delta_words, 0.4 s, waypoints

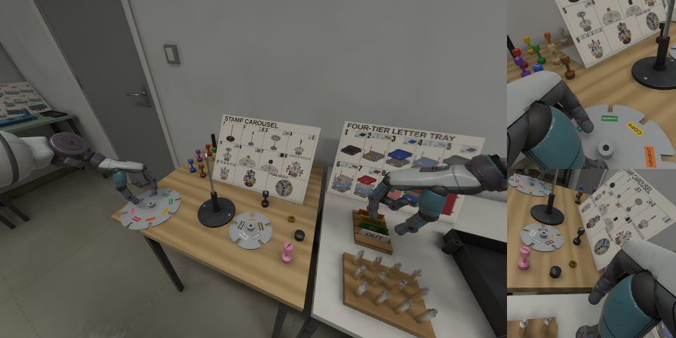R 322 330 263, -12 99 -9, -61 0 80, 20, tips 21 30 153, 22 86 155, 9 55 92. L -412 444 468, 28 93 -26, -68 0 -73, 27, tips 22 -25 154, 22 -90 155, 8 -54 93. Base. Head 22 35. Camera 498, 0 57 82, 100 0 0

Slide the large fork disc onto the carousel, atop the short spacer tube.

R right 0 open 1t500500500i500500500m500500500 L right 16 down 29 near 8 tipaway 0 close 1t500500500i500500500m500500500
